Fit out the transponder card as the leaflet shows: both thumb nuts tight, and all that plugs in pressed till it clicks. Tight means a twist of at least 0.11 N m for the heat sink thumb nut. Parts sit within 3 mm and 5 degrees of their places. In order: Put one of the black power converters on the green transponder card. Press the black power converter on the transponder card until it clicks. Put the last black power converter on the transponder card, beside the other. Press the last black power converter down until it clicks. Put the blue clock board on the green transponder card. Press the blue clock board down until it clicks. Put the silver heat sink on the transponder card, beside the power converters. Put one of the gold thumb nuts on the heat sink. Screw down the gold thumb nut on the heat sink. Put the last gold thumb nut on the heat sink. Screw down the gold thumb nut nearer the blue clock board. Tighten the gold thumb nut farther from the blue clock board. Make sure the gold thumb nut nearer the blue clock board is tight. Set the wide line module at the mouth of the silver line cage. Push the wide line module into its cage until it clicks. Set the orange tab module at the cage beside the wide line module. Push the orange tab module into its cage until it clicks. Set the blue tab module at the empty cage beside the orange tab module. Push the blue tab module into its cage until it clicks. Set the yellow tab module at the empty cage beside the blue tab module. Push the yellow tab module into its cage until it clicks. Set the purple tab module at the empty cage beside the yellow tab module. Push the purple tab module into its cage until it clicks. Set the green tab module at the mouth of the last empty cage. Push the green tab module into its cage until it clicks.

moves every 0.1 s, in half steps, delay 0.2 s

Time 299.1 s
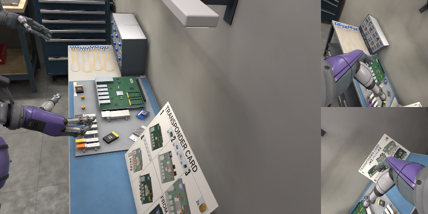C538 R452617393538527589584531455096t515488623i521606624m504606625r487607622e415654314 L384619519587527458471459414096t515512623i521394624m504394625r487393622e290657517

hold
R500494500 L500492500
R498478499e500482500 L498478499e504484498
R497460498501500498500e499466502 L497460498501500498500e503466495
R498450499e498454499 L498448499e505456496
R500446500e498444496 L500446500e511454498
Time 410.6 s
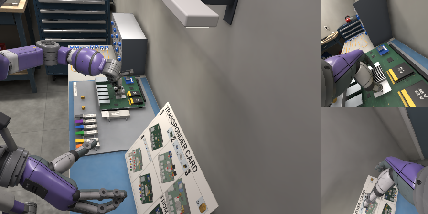C538 R485600330572527564557530423096t515488623i521606624m504606625r487607622e416636274 L469690526517598505526501403039t515490624i515417625m506456573r490460565e393638509

L500474500t500499500e500482503
L500478500t500497500
L500484503
hold
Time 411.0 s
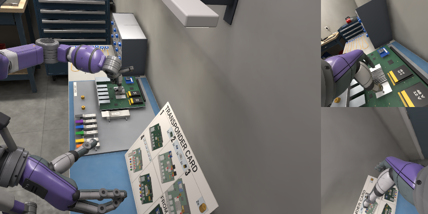C538 R485599330572526564557530423096t515488623i521606624m504606625r487607622e416636274 L469685526518598505526501403039t515491625i515417625m506456574r490460566e393635510

L500498500
hold
hold
L488488496499506502500t500496500i500506500
L471476492499514504500t500491500i500511500
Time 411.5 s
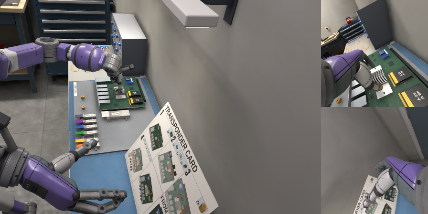C538 R485600330572527564557530423096t515488623i521606624m504606625r487607622e416636274 L469684526517598505526501403037t515489625i515417625m506456574r490460566e393635510

L442474486498522506500t500490500i500512500
L416482480499530509500t500490500i500507500
L401490477497534510500t500492500i500505500
L396498473499534512500t500496500i500504500
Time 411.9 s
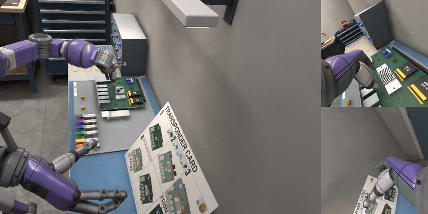C538 R485600330572527564557530424096t515488623i521606624m504606625r487607622e416636274 L457679523514599502510501401022t515479625i515429625m506456574r490460566e380632515

L400502471499532512500t500499500i500502500
L404504473499532512500t500494499i500507499m500500499r500500499
L417510478499530509500t500498500i500501500m500500501r500500501
L429520482500526507500m500500501r500500501
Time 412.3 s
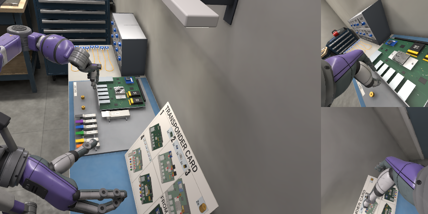C538 R485600330572526564557530424096t515488623i521606624m504606625r487607622e416637274 L435679517506600500485501401015t515475625i515432625m506456574r490460566e357626517

L447528485500520507500m500500501r500500501
L465532490500516507500t500501500
L483528496499512504500r500500499
L494520498
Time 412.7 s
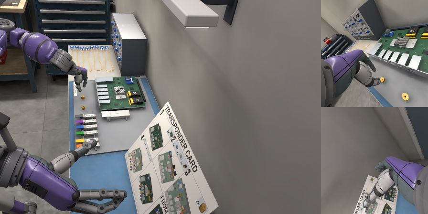C538 R485600330572526564557530424096t515488623i521606624m504606625r487607622e416636274 L423685514501600500469500405014t515473625i515433626m506457575r490460567e345622515

L500510500500502500500
hold
hold
hold
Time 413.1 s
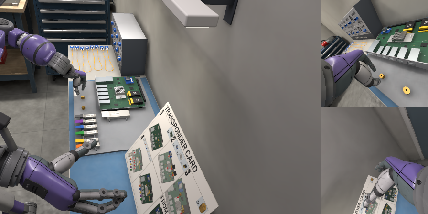C538 R485600330572527564557530423096t515488623i521606624m504606625r487607622e416636274 L423687514500600500466500406014t515474625i515433626m506457575r490460566e344622515

hold
L504512501
L509522501502500501500
L510528503
L508530503
L503528502
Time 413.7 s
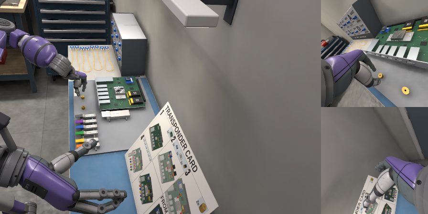C538 R485600330572527564557530423096t515488623i521606624m504606625r487607622e416636274 L424691514500600500466500406014t515474625i515433626m506457575r490460566e347624516

L500520500
L500514500
L500510500
hold
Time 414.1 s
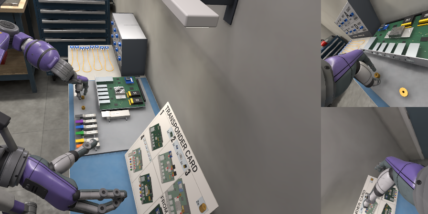C538 R485600330572527564557530423096t515488623i521606624m504606625r487607622e416636274 L424696514500600500466500406014t515474625i515433626m506457575r490460566e348625516

hold
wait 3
Lt500494500i500505500
hold
Lt500494500i500506500
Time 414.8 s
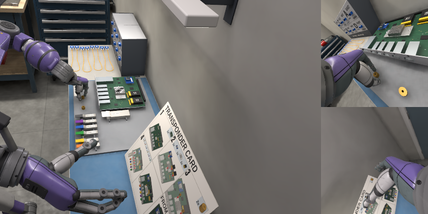C538 R485600330572527564557530423096t515488623i521606624m504606625r487607622e416636274 L424697514500600500467500406013t515473625i515433626m506457575r490460566e348625516

Lt500498499i500503499
Lt501493498i501508498m500500498r500500499
Lt500497499i500503499m500500499r500500501
Lt500491498i501508498m500500498r500500499
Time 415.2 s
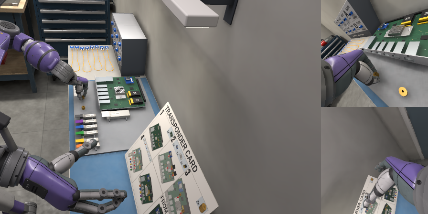C538 R485600330572527564557530423096t515488623i521606624m504606625r487607622e416636274 L424697514500600500467500406004t515467624i516439625m506457574r490460566e348625516

Lt501485495i502514495m500500497r500500497
L500490500t502483494i503516494
L500470500m500500497r500500497
L507446500500502500500t503485495m500500497r500500497
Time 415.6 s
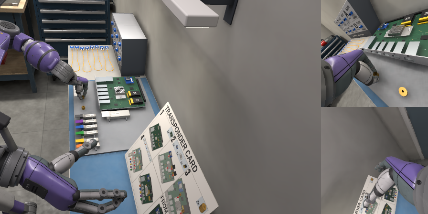C538 R485600330572527564557530423096t515488623i521606624m504606625r487607622e416636274 L424696514500600500467500406002t514465624i516441625m506456571r490460563e348625516

L522426501m500500497
L546424501500504500500m500500497r500500497
L576448500500504500500
L598474503500504500500m500500497r500499497e590524508
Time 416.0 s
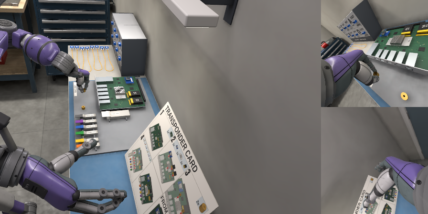C538 R485600330572526564557530423096t515488623i521606624m504606625r487607622e416636274 L429682514500600500465500406002t515465624i516441625m506456568r490460560e350624516

L605492504500506500500e596520502
L604498502m500500497r500499498
L602502501501504498500
L592504502501504498500t503485495m500499498r500499499
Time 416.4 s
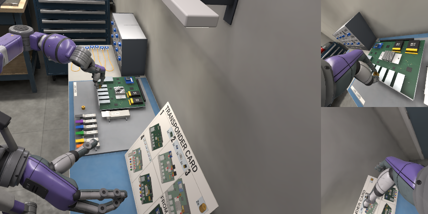C538 R485600330572527564557530423096t515488623i521606624m504606625r487607622e416636274 L451679515499600500462500408002t515465624i516441625m506456565r490459557e370629517

L582510502501504498500
L565520502501504498500
L543528501
L522530501501502498500
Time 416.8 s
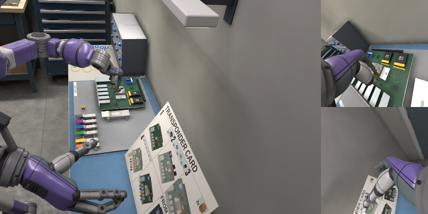C538 R485600330572527564557530423096t515488623i521606624m504606625r487607622e416636274 L469681515499600500459500409002t515465624i516441625m506455563r490458556e386633513

L507526500
L502516501
L500506500
hold
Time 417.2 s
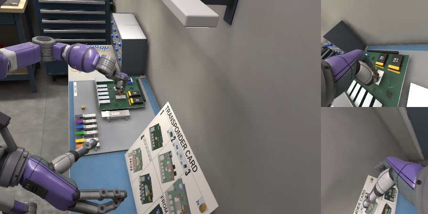C538 R485600330572527564557530423096t515488623i521606624m504606625r487607622e416636274 L472686515500600501458500409002t515465624i516441625m506455563r490458556e388635512

hold
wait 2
L498504499
L498508499
L498508499
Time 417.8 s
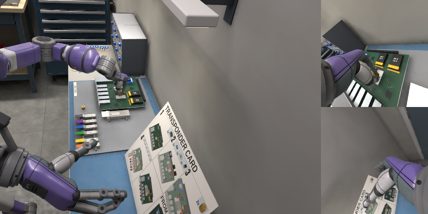C538 R485600330572527564557530423096t515488623i521606624m504606625r487607622e416636274 L472686515500600501458501409002t515465624i516441625m506455563r490458556e388635512

L498506499t504485495r500499500
L500508500
L500510500
L500510500
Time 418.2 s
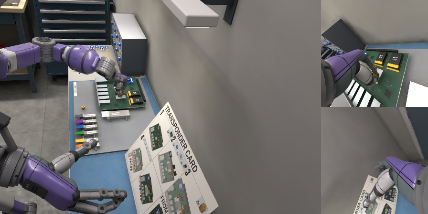C538 R485600330572527564557530423096t515488623i521606624m504606625r487607622e416636274 L472688515500600501458501409002t516465624i516441625m506455563r490457556e388636512

L500512500
L500512500499500502500
hold
hold
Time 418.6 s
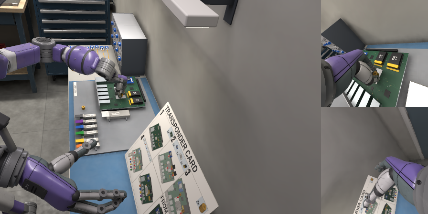C538 R485600330572527564557530423096t515488623i521606624m504606625r487607622e416636274 L472689514500600501458501409002t517466624i516441624m506455563r490457556e388636511

hold
hold
L502506501499546502500e466486513
L502506501499590502500
L499504502497604500500
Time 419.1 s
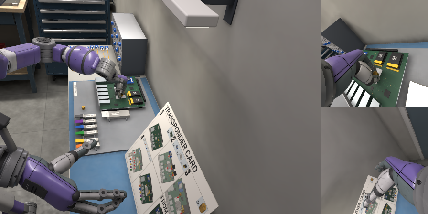C538 R485600330572527564557531423096t515488623i521606624m504606625r487607622e416636274 L473689514500600500447500415002t517466624i516441625m506455563r490457556e386635512

L498500499497602500500e449482513
L498498499498598499500
L501498498500588497500
L501498498500582497500
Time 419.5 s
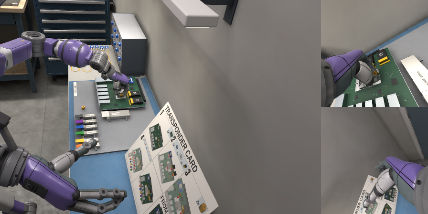C538 R485600330572527564557530424096t515488623i521606624m504606625r487607622e416637274 L472690515498600500403498475002t517465624i516440625m506455563r490457556e375632516

L500498500500580500500
L498498499500580500500t500486495e532506493
L500498497500562497500
L501498498500532497500
